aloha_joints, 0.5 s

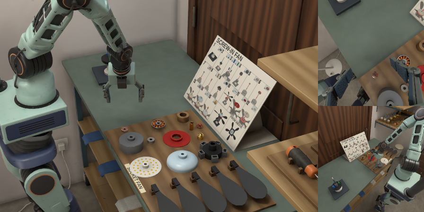R joints 73 36 60 143 -34 16 -48, 357 4 136, 18 34 -92, 88 -47 0, 108. Torso joints 438. Base. Camera -299 -1432 1122, 41 73 -54, 87 -49 -1
[1.272, 0.632, 1.055, 2.494, -0.587, 0.277, -0.846, 0.78, 0.438, 0.000, 0.000, 0.000]

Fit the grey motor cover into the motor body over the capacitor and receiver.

[1.713, 0.791, 1.051, 2.433, -0.651, 0.418, -1.144, 0.78, 0.438, 0.000, 0.000, 0.000]
